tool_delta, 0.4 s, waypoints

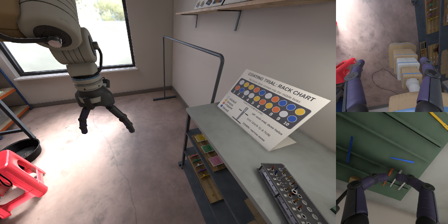R 716 475 106, 0 100 0, -65 0 76, 13, tips 0 -15 129, 0 15 130. L -192 276 282, 0 100 0, 100 0 3, 126, tips 0 75 146, 0 -74 147. Base. Head -2 36. Camera 1334, 0 59 81, 100 0 0

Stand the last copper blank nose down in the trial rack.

R501499505500499500499t500500500i500500500 L500500500500500500500 B500500500
